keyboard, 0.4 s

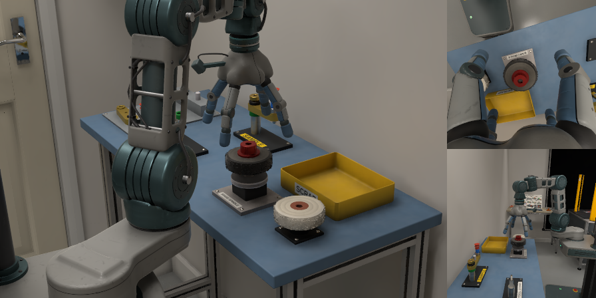R 28 573 1437, 0 100 0, 49 0 87, 160, tips 0 -93 158, 93 0 158, 0 93 158, -93 0 158. Base. Camera 746, -1 40 92, 100 3 0

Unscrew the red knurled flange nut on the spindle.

> d1 f7 e27 x30 thumb 0 20 -1 index -18 0 0 middle 0 -18 0 ring 18 0 0
